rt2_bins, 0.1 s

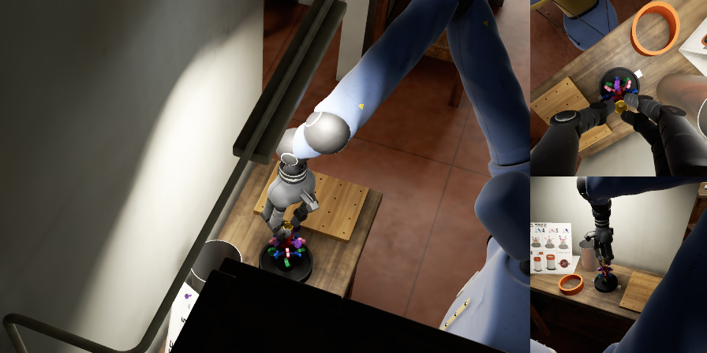R 566 33 161, 0 1 -100, 49 87 0, 10, tips 0 -16 176, 15 17 177, -15 15 177. Camera 110 1013 1655, 30 -56 -78, -87 -49 2

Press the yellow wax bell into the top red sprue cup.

0 129 128 127 127 130 128 255 128 128 128 128 128 128 128 128 128
